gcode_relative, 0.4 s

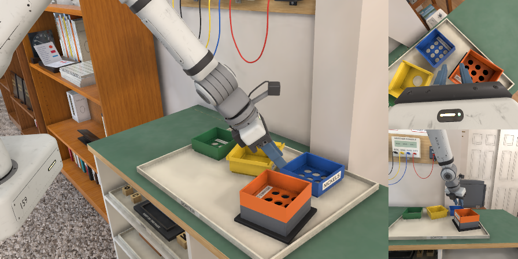R 715 60 119, 56 5 -82, 3 -100 -3, 30. Camera 596 -684 537, -7 91 -41, 100 4 -9

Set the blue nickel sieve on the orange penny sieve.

G91 G1 X23.8 Y59.2 Z-2.3 A-1.7 B3.9 C22.8 S30.0
